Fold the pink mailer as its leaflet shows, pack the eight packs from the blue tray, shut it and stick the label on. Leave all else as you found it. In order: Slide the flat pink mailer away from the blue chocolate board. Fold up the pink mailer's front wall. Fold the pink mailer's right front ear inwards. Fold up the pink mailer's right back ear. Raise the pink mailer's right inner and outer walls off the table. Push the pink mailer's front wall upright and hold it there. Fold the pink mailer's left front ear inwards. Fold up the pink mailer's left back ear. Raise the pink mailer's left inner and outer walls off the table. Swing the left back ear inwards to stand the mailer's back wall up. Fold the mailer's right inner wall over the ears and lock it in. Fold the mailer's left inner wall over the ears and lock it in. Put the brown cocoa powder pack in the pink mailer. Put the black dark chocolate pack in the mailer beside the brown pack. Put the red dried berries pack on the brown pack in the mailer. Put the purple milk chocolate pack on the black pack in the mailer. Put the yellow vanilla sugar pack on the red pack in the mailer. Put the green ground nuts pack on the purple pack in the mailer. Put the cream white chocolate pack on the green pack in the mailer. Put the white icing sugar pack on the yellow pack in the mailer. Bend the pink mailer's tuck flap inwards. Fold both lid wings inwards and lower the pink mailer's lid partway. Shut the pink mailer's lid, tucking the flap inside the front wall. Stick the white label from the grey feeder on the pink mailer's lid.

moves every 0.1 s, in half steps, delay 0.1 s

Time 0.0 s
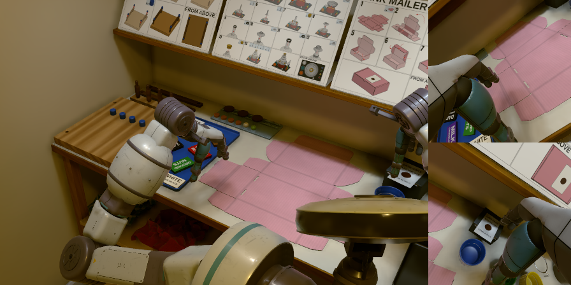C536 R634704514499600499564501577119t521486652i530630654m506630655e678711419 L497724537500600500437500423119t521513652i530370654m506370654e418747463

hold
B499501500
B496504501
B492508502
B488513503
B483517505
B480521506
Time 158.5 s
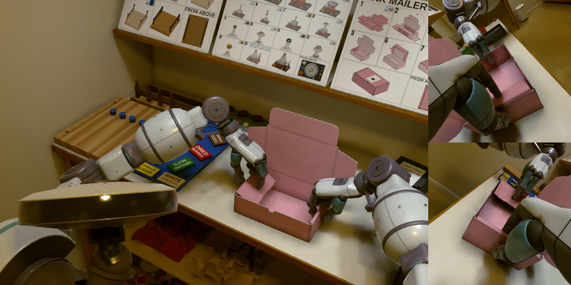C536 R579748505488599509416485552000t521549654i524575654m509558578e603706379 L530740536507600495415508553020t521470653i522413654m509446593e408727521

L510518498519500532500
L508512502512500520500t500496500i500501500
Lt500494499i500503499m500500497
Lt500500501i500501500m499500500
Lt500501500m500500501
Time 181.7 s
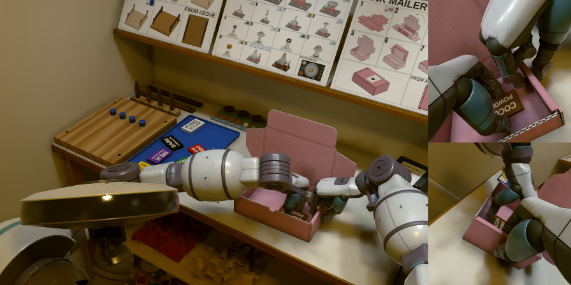C536 R580747504487599508417484553000t521551653i524576654m509556578e603706379 L561752516501600500446500416043t521477653i530414655m506413655e436726516

L502454501
L502426501t500501500i500499500m500499500e512456508
L498408504i500499500m500499500
L486410511t500502500i500497500m500497500
L469430520499502502500t500504500i500493500m500493500
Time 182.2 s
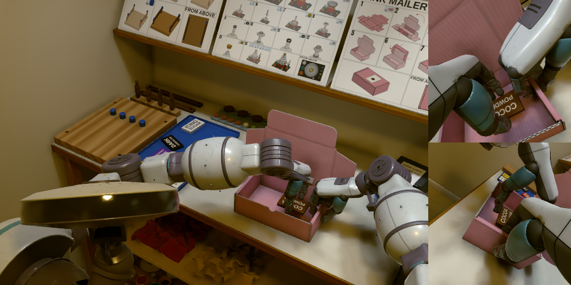C536 R580747504487599508416484553000t521551653i524576654m509556578e603706379 L561737516501600500446501416047t521479653i530412655m506412655e438718517

L445458537500504500500t500502500
L421484549500506500500t501499500e418498523
L408498556500506500500e400500523
L408500556497506501500e401502519
L410498557497506501500t500499500e401504514
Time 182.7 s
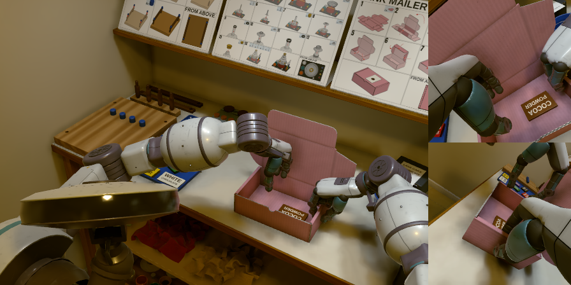C536 R580747504487599508416484553000t521551653i524576654m509556578e603706379 L545727526501600501443501418055t521481653i530405655m506405655e422715522

L410498557499506502500e401502510
L409498559499506502500e401500505
L408498556500508500500e402500499
L410500557500508500500e403500495
L413500561498506499500e407496493
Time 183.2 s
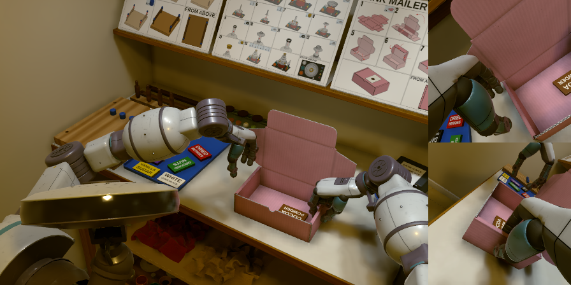C536 R580747504487599508417484553000t521551653i524576654m509556578e603706379 L520726541501600501438501422054t521480653i530405655m506405655e395715524

L417504565497506501500
L423508571499508502500
L431512577499508502500
L436514584500508500500
L441518589500508500500e452496489
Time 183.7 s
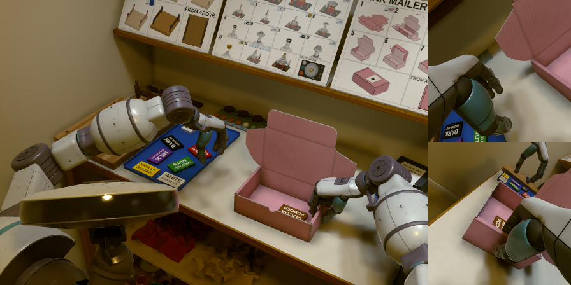C536 R580747504487599508417484553000t521551653i524576654m509556578e603706379 L498727559500600500432500427054t521480653i530405655m506405655e374715522

L443520590500508500500
L444518591500508500500
L444520591500510500500
L444520591501510498500
L444522591501508498500e487494498
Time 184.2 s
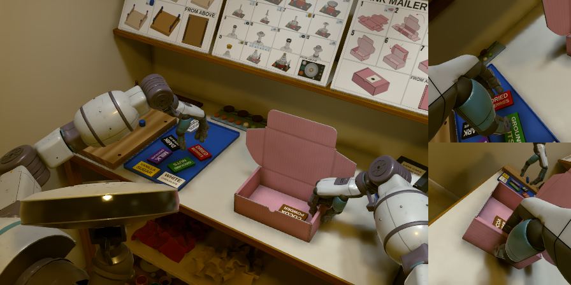C536 R580747504487599508417484553000t521551653i524576654m509556578e603706379 L482732583500600499426500433054t521480653i530405655m506405655e365715519

L444520592502508501500
L444518592502508501500
L445520589500508500500
L448518584501508498500
L469512552
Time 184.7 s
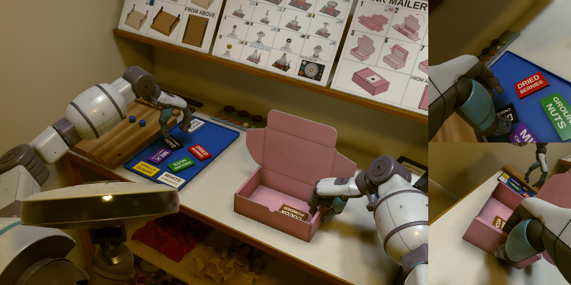C536 R580747504487599508416484553000t521551653i524576654m509556578e603706379 L467737607500600499421500439054t521480653i530405655m506405655e365714519

L491506518
hold
hold
hold
hold
